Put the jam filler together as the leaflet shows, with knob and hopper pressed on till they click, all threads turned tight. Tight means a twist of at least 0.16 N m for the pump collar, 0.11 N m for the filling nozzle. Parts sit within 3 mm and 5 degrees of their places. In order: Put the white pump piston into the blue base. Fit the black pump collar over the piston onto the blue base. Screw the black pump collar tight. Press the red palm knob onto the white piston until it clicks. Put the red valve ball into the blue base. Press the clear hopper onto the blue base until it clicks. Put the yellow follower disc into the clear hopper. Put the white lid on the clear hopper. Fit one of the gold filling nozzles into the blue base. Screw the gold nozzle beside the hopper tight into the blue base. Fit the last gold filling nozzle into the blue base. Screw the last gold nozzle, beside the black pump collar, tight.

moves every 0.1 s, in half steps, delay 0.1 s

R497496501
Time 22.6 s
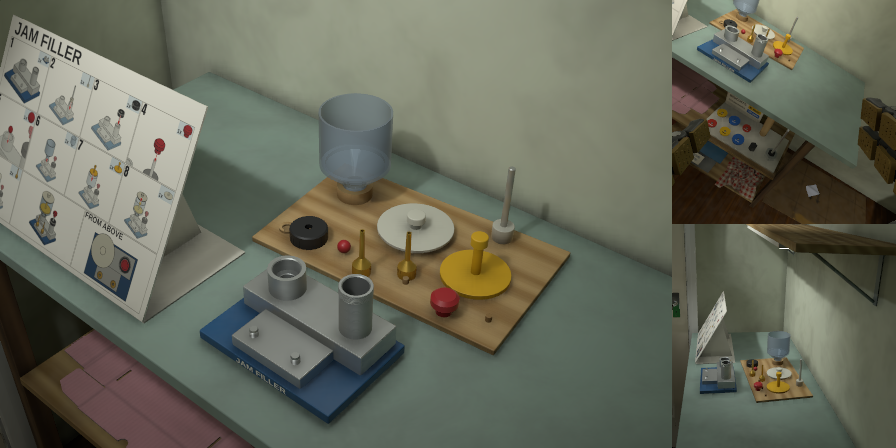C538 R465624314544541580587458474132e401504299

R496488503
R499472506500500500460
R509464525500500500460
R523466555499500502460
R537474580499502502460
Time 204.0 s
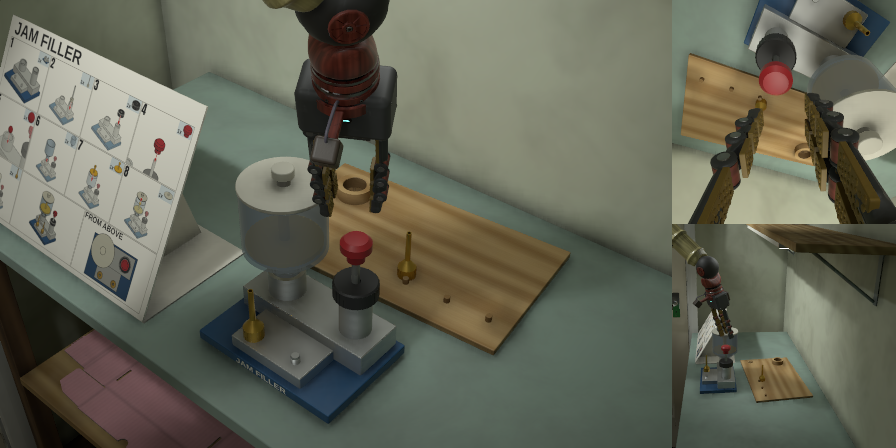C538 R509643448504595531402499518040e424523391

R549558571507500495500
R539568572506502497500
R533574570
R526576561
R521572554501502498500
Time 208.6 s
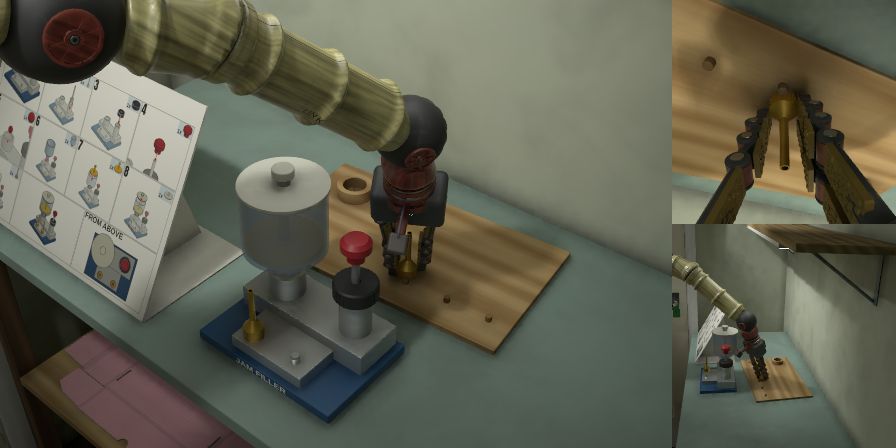C538 R525694479507594534402500519024e441572410

hold
R498478495
R498460490500496500500e503496499
R501438469499490502500
R502426445499482502500
R505426421500472500500
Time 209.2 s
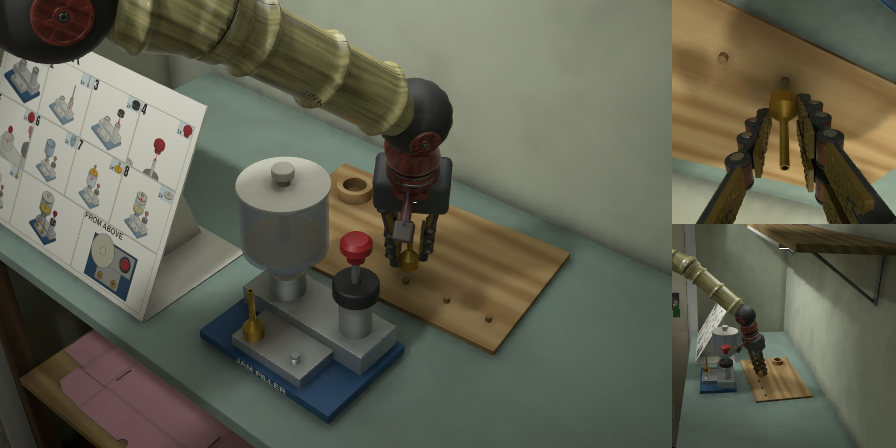C538 R525683473504594534401500512024e441563406

R506436406500466500500
R505446396499464502500
R503448395499462502500
R493454397499462502500
R482458400499460502500
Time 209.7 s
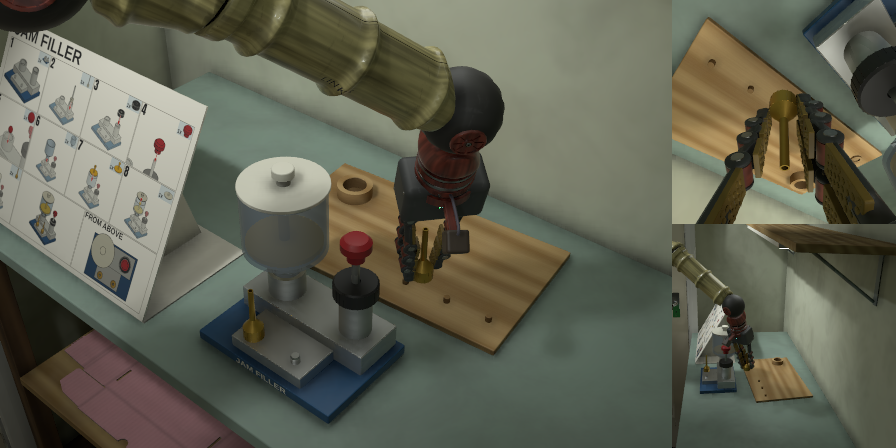C538 R526669447493594534402500479024e443552392

R467464408500460500500
R450472419500460500500
R425486431499460502500e484478475
R409496445499460502500e476478485
R396510461499460502500e471482494
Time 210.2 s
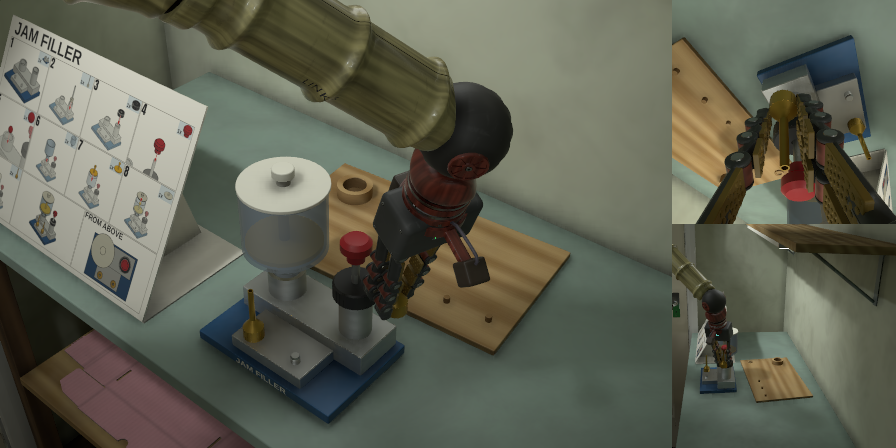C538 R511664427482594530416501446024e437541383

R393522475499460502500
R395540490499460502500
R405548504499462502500
R433550516499470502500
R464546526500480500500
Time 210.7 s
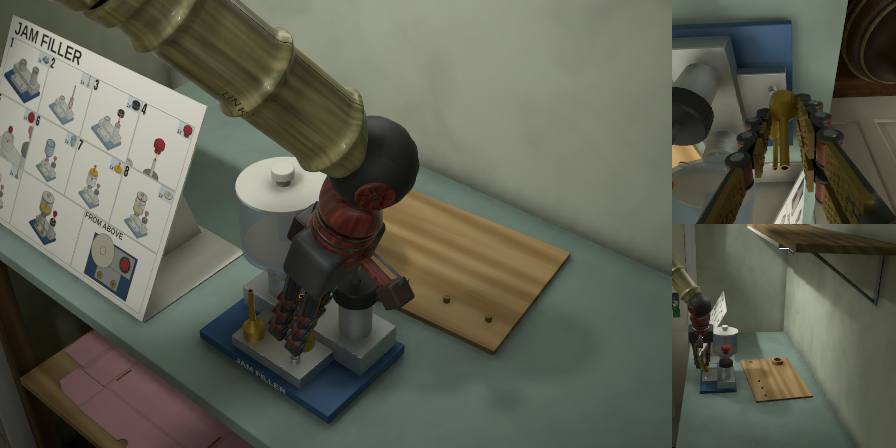C538 R487675425473594521439500421024e431540385

R491534525
R504522518500498500500
R507506508
hold
hold
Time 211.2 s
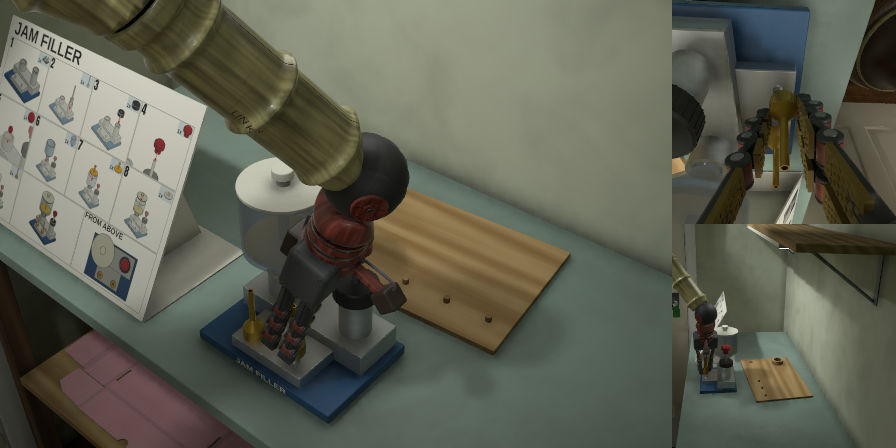C538 R487681430472594520442500418024e432544389

hold
R500500504
R502506510
R500508509
R498506504
